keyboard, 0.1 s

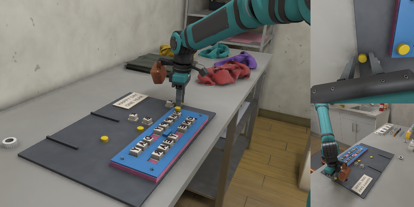R 109 415 976, 0 100 0, -31 0 -95, 36. Camera 437, 1 40 92, 100 -4 0

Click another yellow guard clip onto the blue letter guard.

> x36
